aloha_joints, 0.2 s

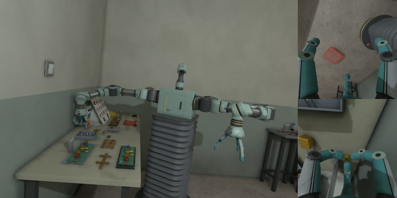R joints 100 82 -119 61 -116 95 -148, 324 -727 57, -14 -9 -99, 14 -99 6, 19, tips 0 -19 131, 14 9 132, -15 9 132. L joints 74 90 -69 131 -125 114 -83, 301 421 151, 0 0 -100, 7 -100 0, 142, tips 0 82 147, 71 -41 147, -71 -41 147. Torso joints 342. Base. Camera 1314 367 488, -89 -43 -11, -44 89 11
[1.295, 1.572, -1.211, 2.288, -2.175, 1.996, -1.440, 1.00, 0.000, 0.082, 0.147, 0.071, -0.041, 0.147, -0.071, -0.041, 0.147, 1.740, 1.428, -2.080, 1.063, -2.016, 1.659, -2.576, 0.13, 0.000, -0.019, 0.131, 0.014, 0.009, 0.132, -0.015, 0.009, 0.132, 0.342, 0.000, 0.000, 0.000]

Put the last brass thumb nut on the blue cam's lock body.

[1.295, 1.570, -1.211, 2.285, -2.176, 1.996, -1.441, 1.00, 0.000, 0.082, 0.147, 0.071, -0.041, 0.147, -0.071, -0.041, 0.147, 1.814, 1.376, -2.060, 1.143, -2.109, 1.799, -2.496, 0.03, 0.000, -0.015, 0.129, 0.008, 0.005, 0.128, -0.009, 0.005, 0.128, 0.342, 0.000, 0.000, 0.000]
